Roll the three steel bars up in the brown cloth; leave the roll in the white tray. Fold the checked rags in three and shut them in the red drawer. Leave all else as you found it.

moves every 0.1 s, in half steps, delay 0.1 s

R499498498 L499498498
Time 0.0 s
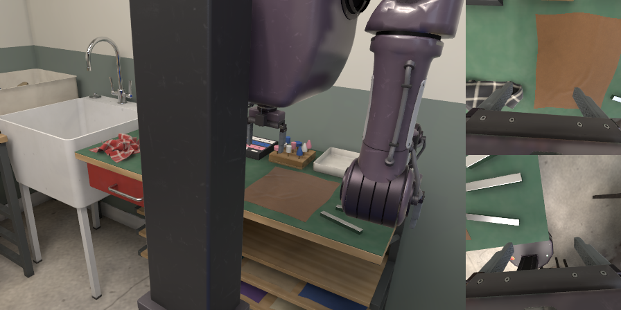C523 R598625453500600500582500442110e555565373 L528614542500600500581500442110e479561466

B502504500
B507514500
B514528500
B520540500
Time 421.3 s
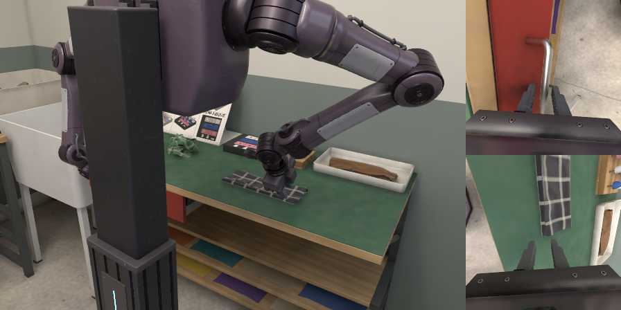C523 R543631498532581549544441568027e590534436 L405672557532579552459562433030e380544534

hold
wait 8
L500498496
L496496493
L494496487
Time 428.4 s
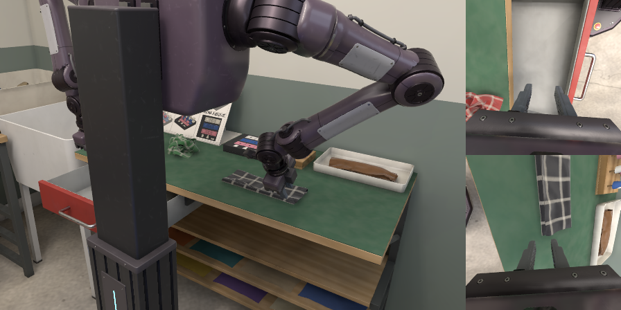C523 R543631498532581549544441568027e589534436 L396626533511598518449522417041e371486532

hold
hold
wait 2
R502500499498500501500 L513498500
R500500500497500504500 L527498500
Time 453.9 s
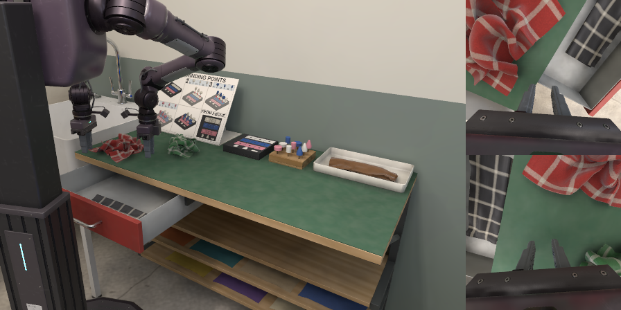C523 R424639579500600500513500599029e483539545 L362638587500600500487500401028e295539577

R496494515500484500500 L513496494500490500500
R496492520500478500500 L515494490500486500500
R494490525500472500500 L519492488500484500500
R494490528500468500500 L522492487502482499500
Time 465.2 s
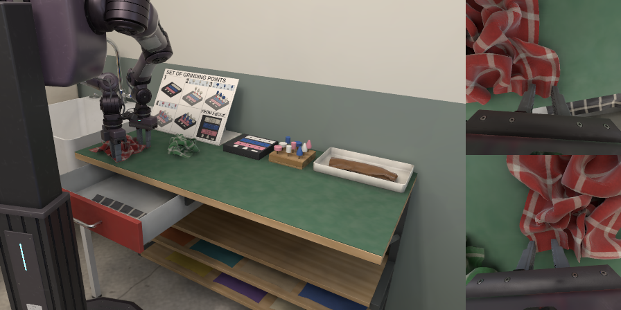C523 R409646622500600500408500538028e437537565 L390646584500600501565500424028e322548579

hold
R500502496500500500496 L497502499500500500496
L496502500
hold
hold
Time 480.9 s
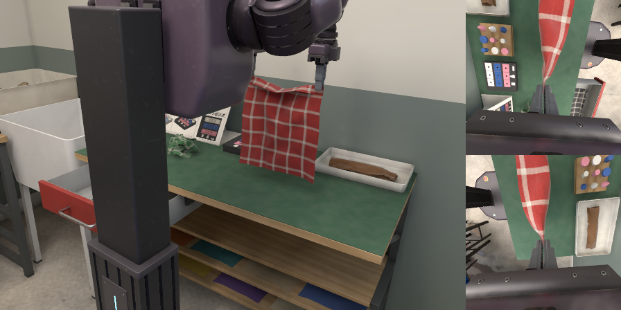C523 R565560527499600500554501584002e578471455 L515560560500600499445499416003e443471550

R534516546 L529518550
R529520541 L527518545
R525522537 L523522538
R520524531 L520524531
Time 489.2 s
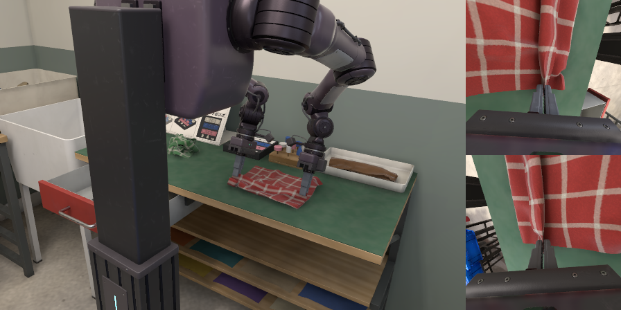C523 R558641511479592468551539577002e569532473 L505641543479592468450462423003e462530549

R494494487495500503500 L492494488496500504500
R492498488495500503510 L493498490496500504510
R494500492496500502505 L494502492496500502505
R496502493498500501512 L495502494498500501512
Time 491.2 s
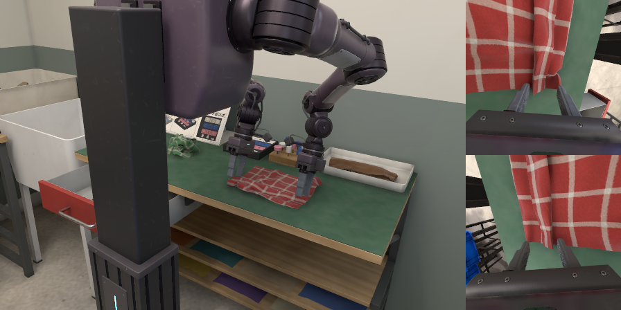C523 R556640509481594471552534578050e574530469 L504640541481594471449465421050e458529552

hold
hold
R499498498504500498500 L499498498503500496500
R499500498509500496500e511490490 L500500500508500494500
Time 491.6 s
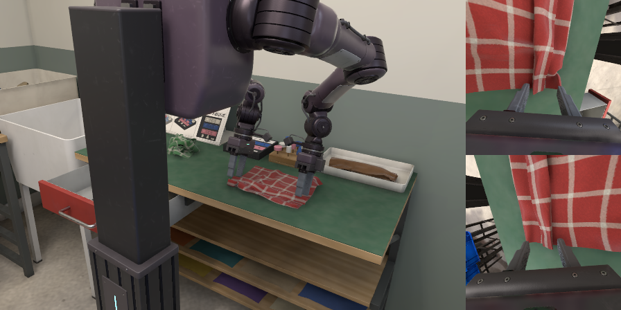C523 R556640509482594471552534578050e575530468 L504640541481594472449466421050e457529552

R502500499515500490500 L501500502515500490500
R503500501522500485500 L502500504522502487500
R502500504527500482500 L503502505525500483500
R502502504529500481500 L505502506527500482500
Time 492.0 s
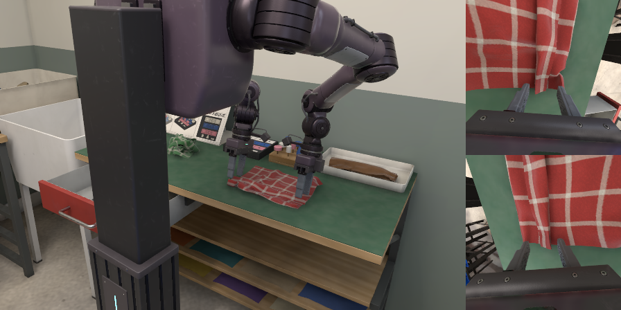C523 R557640509488598482554522581050e579528464 L504640542488598482446478419050e453528554

R502504504529500481500 L503502505529500481500
R504504503527500482500 L502504504526500480500
R501506502522500487500 L501506502522500485500e487496504
R498506501517500489500 L501508502517500489500
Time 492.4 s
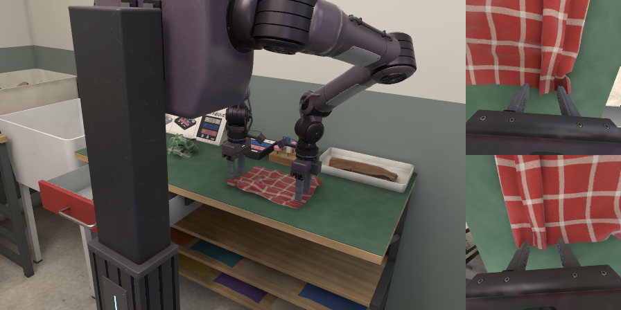C523 R557641510502600503555496583050e585527456 L505641543502600503445503417050e446527556

R500508500510500493500 L503508501512500492500
R501510497 L499508498
R499508498502500499500 L497506499
R497504499 L497506499
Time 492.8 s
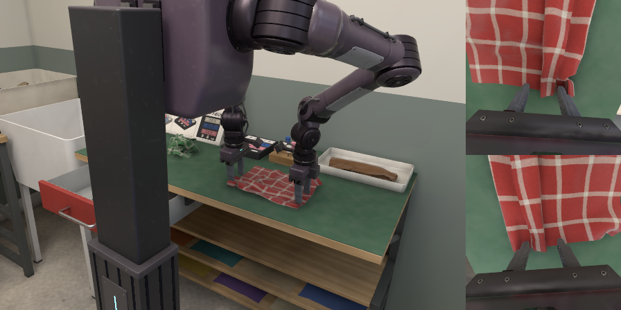C523 R558643511508599511555486583050e586529453 L506643544508599512446514417050e445528556

R499502498
L499500498
R500498500 L500498500
R501498502 L501498502
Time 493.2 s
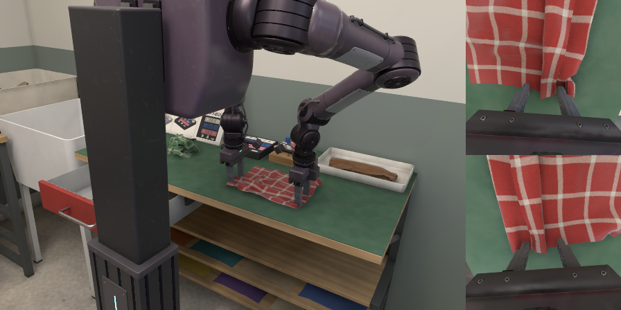C523 R558644511508599512555486583050e585529453 L506644544507599512446514417050e445528556

R503498505 L502498504
R503498505 L503498505
R503496505 L505498506
R503496505 L505496506
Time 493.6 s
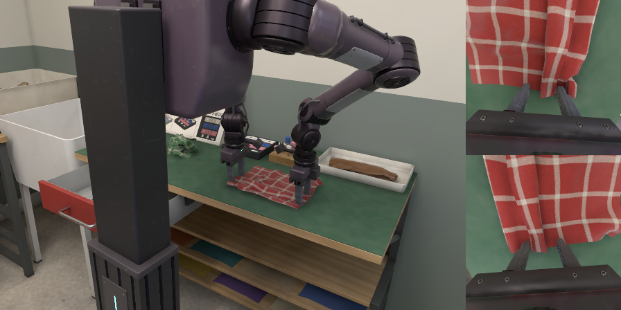C523 R558644512508599512555486583050e585529454 L506644545507599511446514417050e445528556

R503498505 L503496505
R502498504 L502498504
R501498502 L501498502
R501498502 L500498500
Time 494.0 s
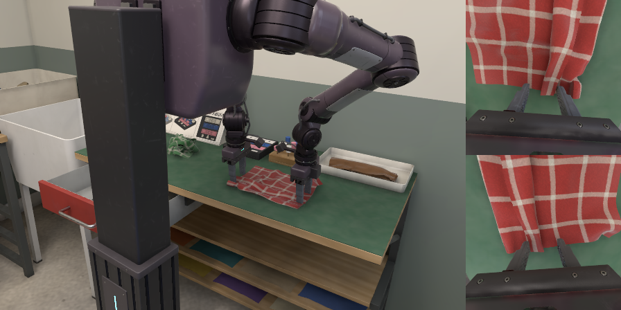C523 R559644513508599512555486583050e585529454 L507644546507599512446514417050e446528556

L500498500
hold
R499498498
hold
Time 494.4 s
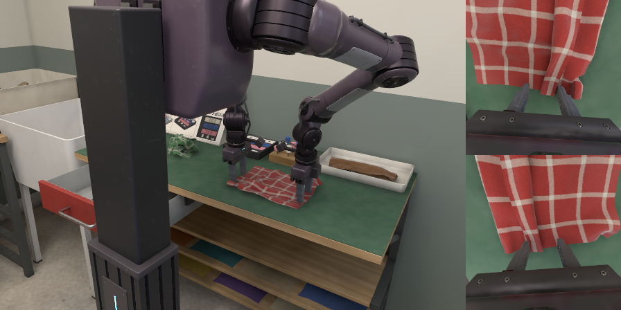C523 R559644514508599512555486583050e585529454 L507644547507599511446514417050e446528556

hold
R499496498498500501500 L499496498
R498492496 L498492496498500501500
R498488496496500502500 L498488496496500502500
R497486495494500505492 L497486495494500505492
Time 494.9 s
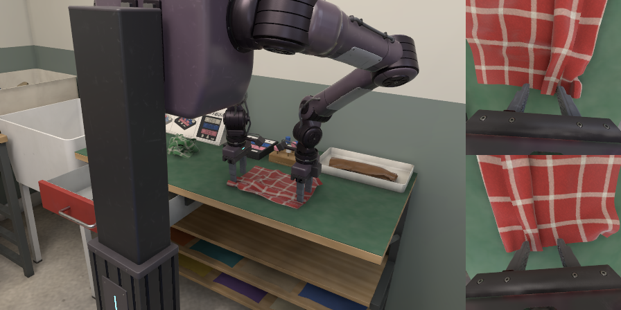C523 R559642513507599510555488583050e585528455 L507642546507599510445512417050e446527556

R496486491490500507500 L496488493490500507500
R494488487487500509481 L496488491487500509481
R490490485483500511500e490494521 L492490488483500511500
R489494483483500511475e487498524 L491494487483500511475
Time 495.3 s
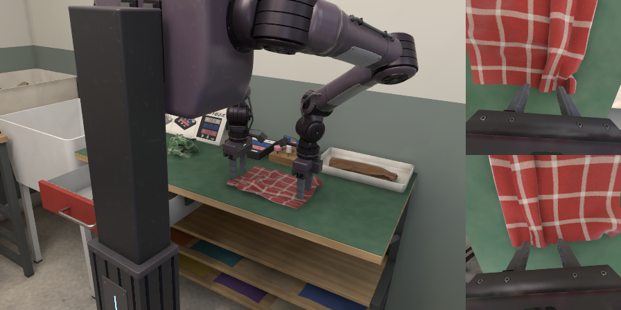C523 R558640511500600500555500583040e584527457 L507640544500600500445500417036e447526556

R488496486485500510500e489498519 L492498488485500510500
R492498488490500507500e491504513 L496498491490500507500
R496500493495500503500 L497498495496500504500
R497502495496500502500 L496502497
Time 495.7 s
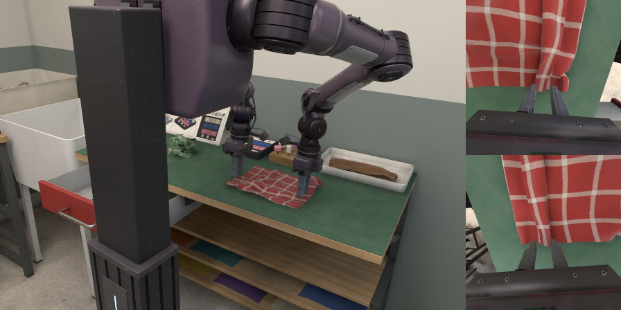C523 R557640509495600492555509583025e583526459 L506640543495600492445491417025e449527555

R496504497 L496504497
R499506498 L497506499
R499508498 L499508498
R499508498 L499510498
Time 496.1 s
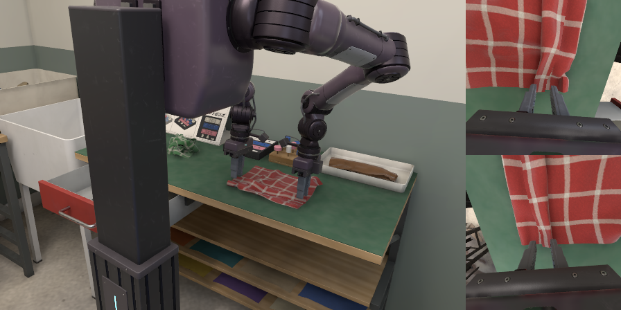C523 R557641509494599491555511583025e582527459 L505641543494599492445490417025e450527555

R499510498 L499510498500500500500
R499512498 L499510498
R499510498 L499510498
R499508498 L497508499
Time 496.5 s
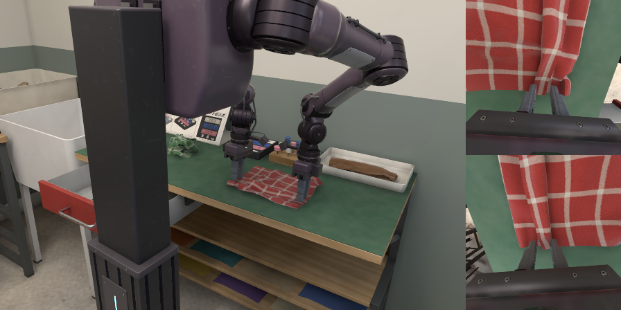C523 R557644509494599491555511583025e582529460 L506644543494599492445490417025e451529554

R496506497 L497506499
R497504499
L499500498500500500497
R499498498500500500497
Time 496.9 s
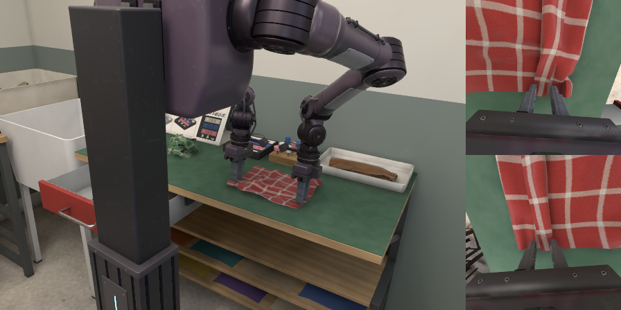C523 R557645509494599491555511583024e581530460 L506645543494599492445490417025e451530554

hold
R499500498 L499500498500500500509
R499500498502500499509
hold
R499498498500500500500
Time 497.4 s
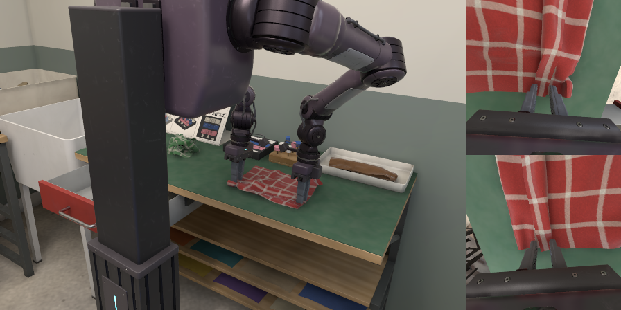C523 R557645509494599491555510583022e581530460 L506645543494599492445490417022e451530554

hold
L497500499
hold
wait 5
R500502500506500495500 L497502499506500495500
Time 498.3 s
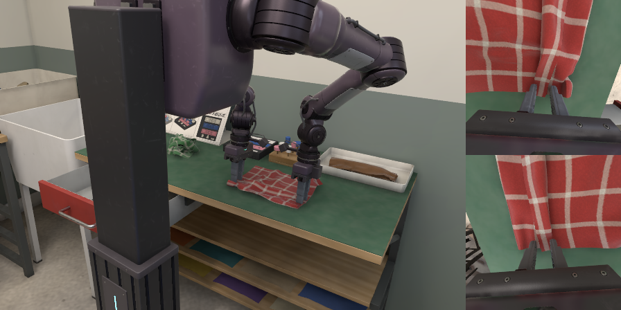C523 R557645509494599491555510583024e581530460 L506645543494599492445490417024e451530554

R499502498513500491500 L499504498512500492500
R496502497515500490500 L497504499513500491500
R499502498512500492496 L497504499513500491497
R500502500507500496500 L500502500
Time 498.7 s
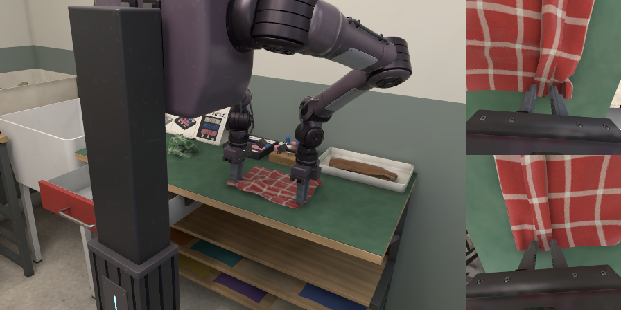C523 R557645509500600499555501583024e583530457 L506645543499600498445498417024e449530555

R501502502504500498492 L501502502504500498492
R502500504 L502502504
R502500504502500499490 L501502502502500499497
R502502504 L502502504
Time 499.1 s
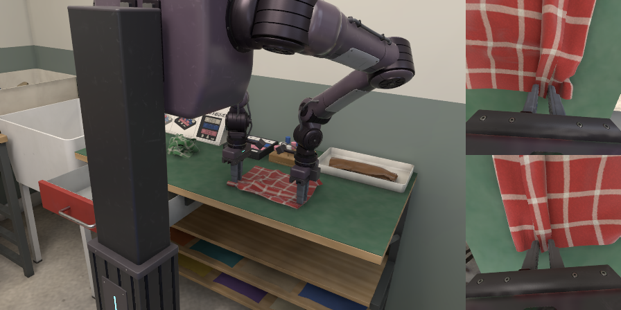C523 R557645509502600502555497583016e584530456 L506645543501600502445503417017e448530555

R501502502502500499500 L502502504504500498500
R501500502 L502502504
hold
hold
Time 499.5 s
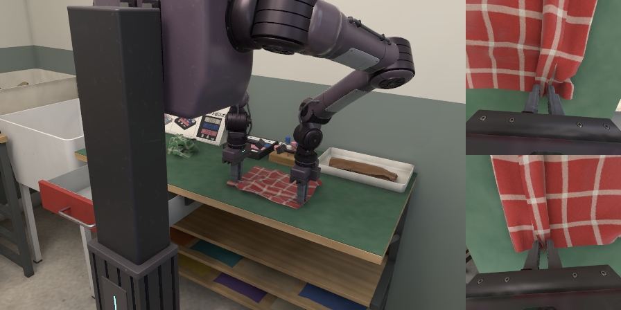C523 R557645510502600503555496583012e584530456 L506645543502600504445504417014e448530555

R502500504500500500497 L502502504500500500495
R503500505500500500490 L503500505500500500493
R503498505 L504500507
L504500504
R500498500 L504498503
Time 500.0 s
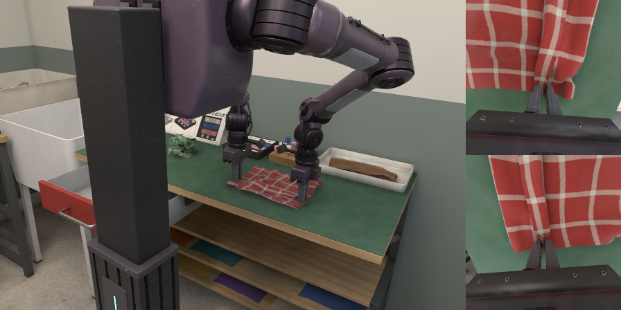C523 R558645511502600503555496583002e584530456 L506645544502600503445504417009e448529555

R500498500
hold
R500498500 L499500498500500500495
L499498498e506496499
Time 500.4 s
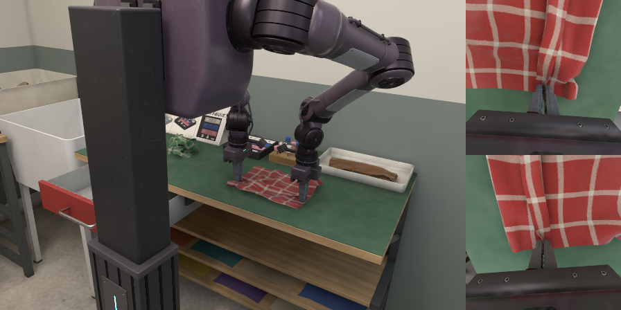C523 R558645511502600503555496583002e584530456 L507645545502600504445504417005e448529555

Le506496499
hold
hold
R499496498 L499496498
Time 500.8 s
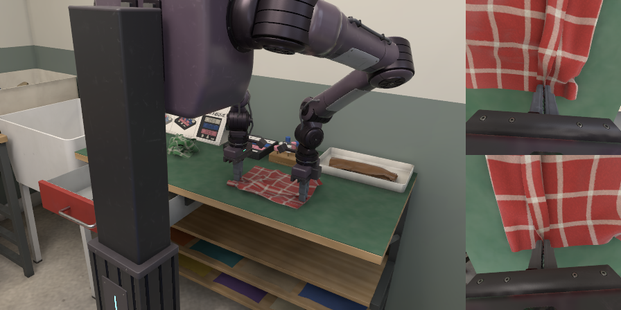C523 R558645511502600503555496583002e584529456 L507645545502600504445504417002e448529555

R499492498 L499492498
R500486500498500501500 L500486500498500501500
R498480501496500502500 L500480500496500502500
R498474501496500502500 L499474498496500502500
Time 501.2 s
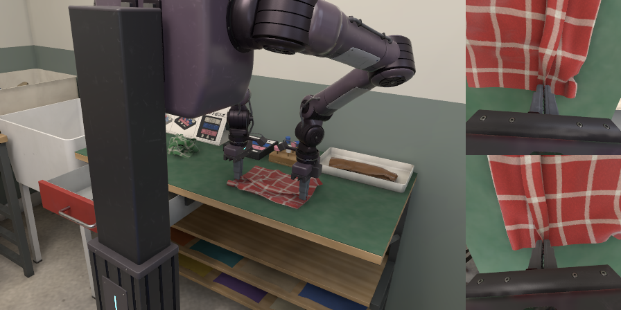C523 R558643511501600503555497583002e584529456 L507643545501600503445503417002e448528555

R497468499496500502500 L497468499496500502500
R498460496e506474504 L496460497
R497454495498500501500e507472501 L496454496498500501500
R497450495 L497450495
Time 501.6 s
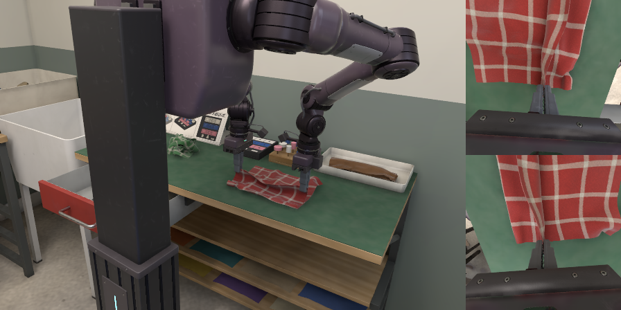C523 R558635511500600501555499583002e585525456 L507635545501600501445501417002e447525557

R497446495 L497448495
R496444497 L498444496
R499442498 L499440498e496466506
R501438502502500499500 L499438503502500499500e498460505
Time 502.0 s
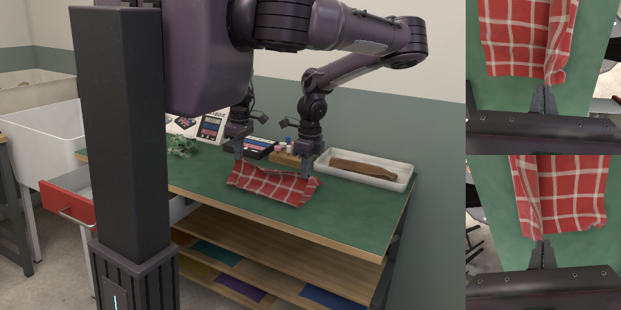C523 R557622511500600500555500583002e588517453 L507622544501600500445501417002e443516559

R504436503504500498500 L502436504504500498500e491468504
R503434505503500496500 L504434504504500498500e495472503
R503434505503500496500 L503434505504500498500e495468503
R502440504 L500440504504500498500
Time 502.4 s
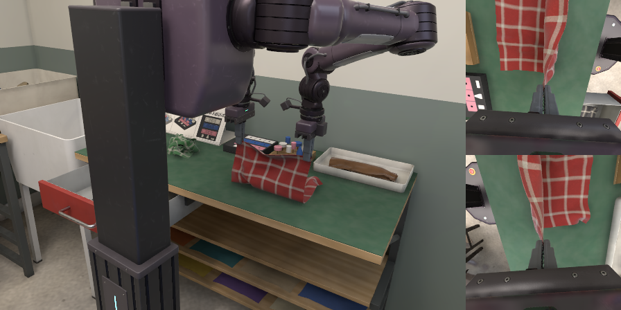C523 R558609512502600503555497583002e590512451 L507609546502600503445503417002e441511560

R499448498504500498500 L499450498504500498500
R493470490505500497500 L493470490504500498500
R487492482505500497500 L488492479504500496500
R481514471506500495500 L481514471506500495500
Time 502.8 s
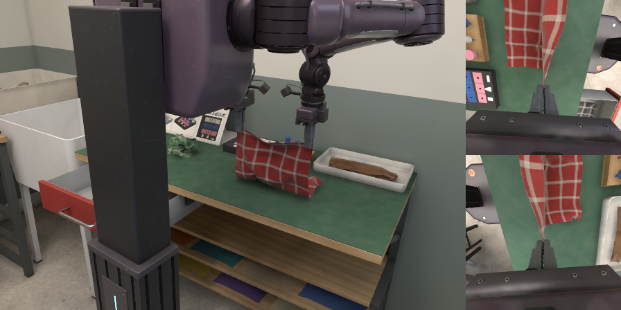C523 R558600511503600506555493583002e591507448 L507600545504600506445507417002e439505560

R476530465506500495500 L476528465507500496500
R475536463507500496500e505516487 L475534463509500496500
R474536461507500496500e504514489 L475536463508500494500
R475536463506500495500 L475538463506500495500
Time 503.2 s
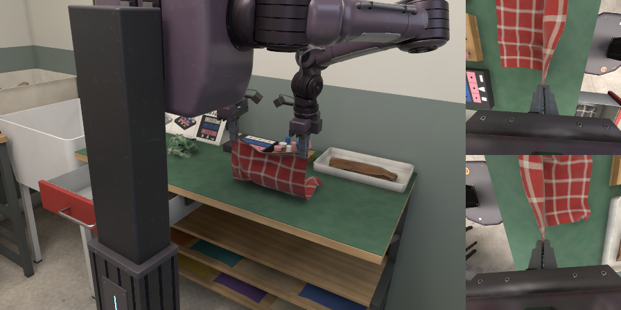C523 R552608503507599512555486583002e593510445 L501608536508599512445514418002e437510560

R475536463506500495500 L475536463504500496500e502520499
R476536465505500497500 L476536465504500496500
R477536467504500498500 L477536467504500498500
R477536467504500498500 L477536467504500498500
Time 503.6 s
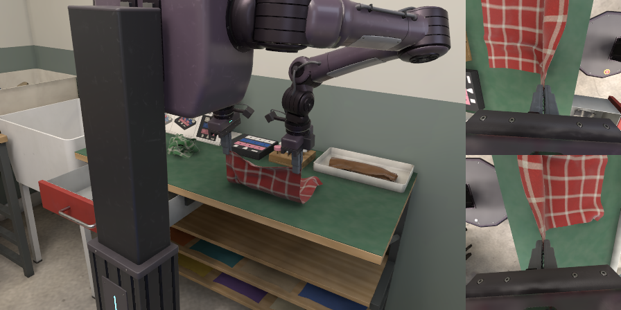C523 R548615496510598515554482582002e593514443 L497615530510598515446518418002e437514560

R480534468504500498500 L480536468
R481532471 L481532471502500499500
R482526478502500499500 L483526475502500499500
R487520482 L487520482
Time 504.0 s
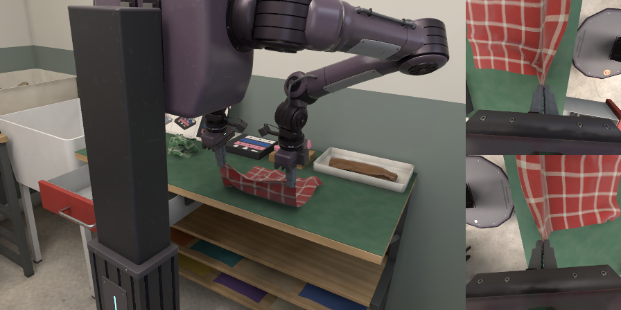C523 R544623490511598516554480582002e592519442 L493623523511598517446520418002e439520559

R491512487502500499500 L490512489502500499500
L495504494
L498500496
hold
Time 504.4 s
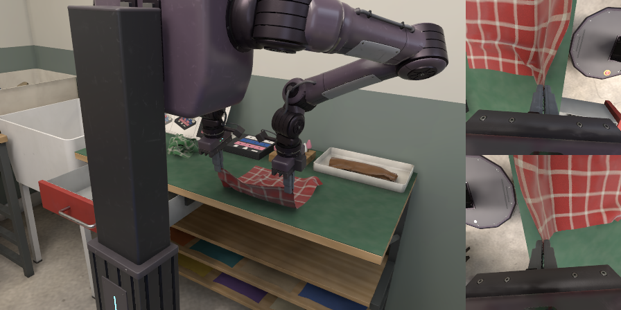C523 R542625488511598517554479582002e592522442 L491625521511598518446521418002e439522558

hold
R497500499
R498498501 L500498500
R502496504498500501500 L502496504498500501500
R507496510495500503500 L504494509495500503500
R511494517492500506500 L509494513491500504500
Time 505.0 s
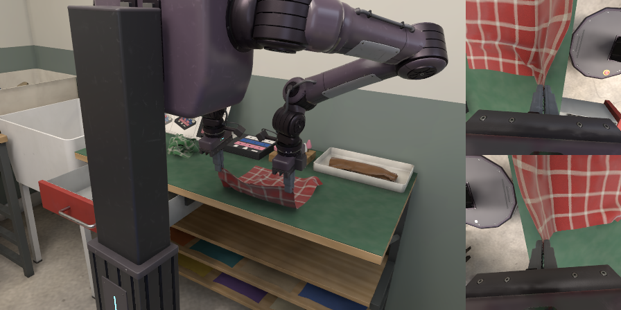C523 R543625489510598515554482582002e592521442 L492625522510598516446519418002e438522559

R513492522488500508500 L512492519488500508500
R518492527487500509500 L514492524487498509500
R520492531487500509500 L518492527487500509500e508482503
R520494532485500510500 L519494529487500509500
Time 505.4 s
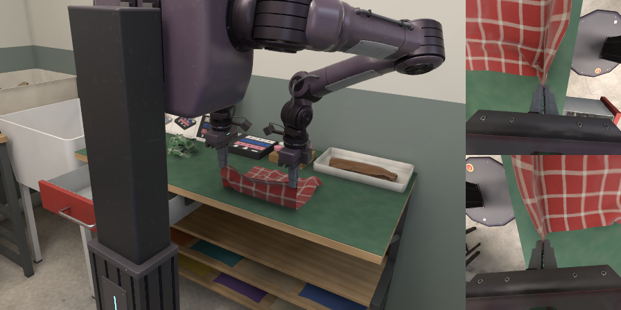C523 R547624494504600507555492583002e592520444 L495624527505600507445508417002e438520559

R523496533485500510500e488488535 L521498530485500510500
R522502531487500509500e486490536 L522502531485500510500
R520508532487500509500e484504535 L520506532487500509500
R520512532487500509500 L520512531487500509500
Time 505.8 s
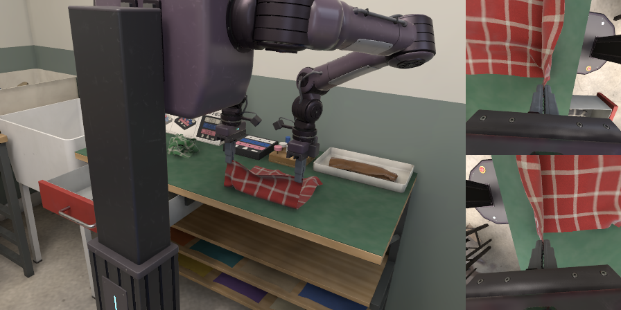C523 R552624502497600496555505583002e590518450 L500624534497600496445495417002e441518559

R520514531487500509500 L520516531487500509500
R519518529488500508500 L519518529488500508500
R518522527488500508500 L518520527488500508500
R517524525487500506500 L514524524488500508500
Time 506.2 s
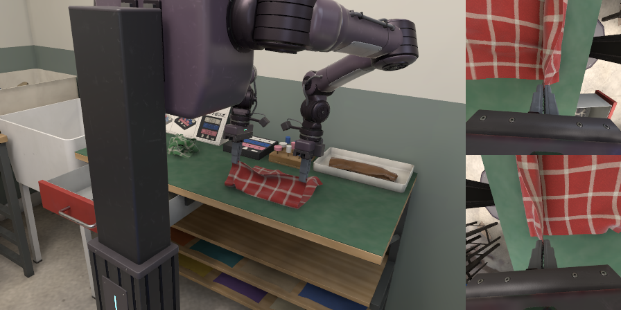C523 R556628509490598486554518582002e585520458 L505628541491599486446483418002e447520558

R515526522487500506500 L513528522488500508500
R512528519490500507500 L512528521490500507500
R511528517492500506500 L510528515492500506500
R509528513493500504500 L509528513494500505500
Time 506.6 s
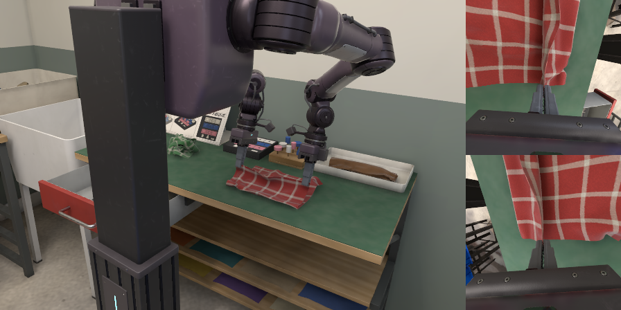C523 R560634514484596477553528580002e577525468 L508634547485596477447472420002e457524554

R506528508493500504500 L507528510494500505500
R505526506 L504526507495500503500
R504518504496500502500 L502520504496500502500
R500512500 L502512504
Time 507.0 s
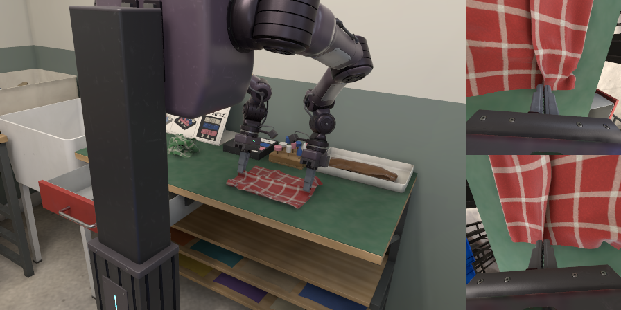C523 R562640517482594472552533579002e568531475 L510640549482594472448467421002e465529548

R499506498 L500506500
hold
hold
hold
hold
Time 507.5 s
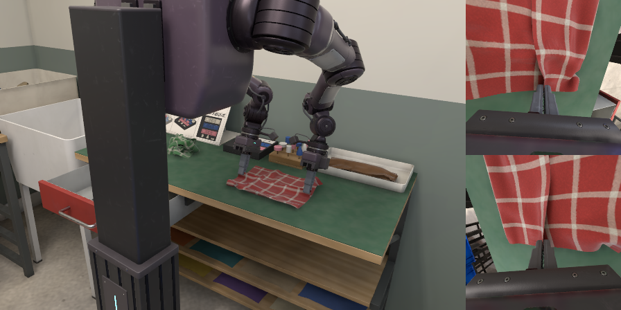C523 R562642518482594472552534578002e564533477 L510642550482594472448466421002e467531546

hold
hold
R496496493 L496498497498500501500
hold
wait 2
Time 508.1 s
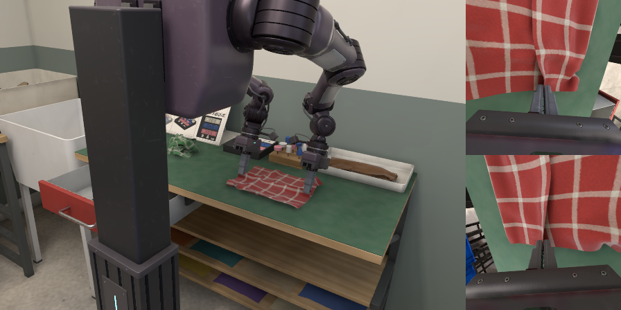C523 R562642517482594472552534578002e564533476 L510642550481594471448466422002e467531546

R497496495500498500510 L496498497502500499510
R498496496500498500505 L496496497500500500505
R498496496500500500509 L496496497500500500509
R498496496 L499496498
